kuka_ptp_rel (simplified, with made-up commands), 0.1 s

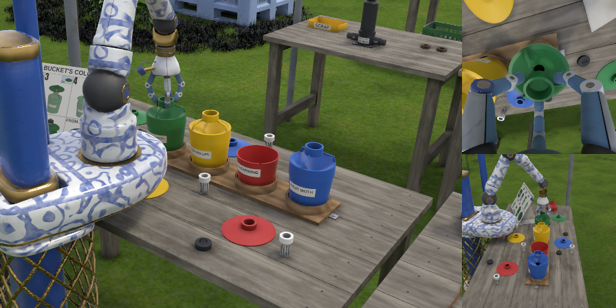R joints -35 22 0 116 -1 41 -26, 391 231 188, 0 0 -100, 48 88 0, 54, tips 0 -35 145, 30 17 145, -30 17 146. Torso joints 581. Base. Camera -604 -1228 875, 59 67 -44, 77 -64 4

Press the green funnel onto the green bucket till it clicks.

PTP_REL {A1 0.03, A2 -0.60, A3 0.04, A4 -0.22, A5 0.00, A6 0.82, A7 0.00}
GRIP(64.3)
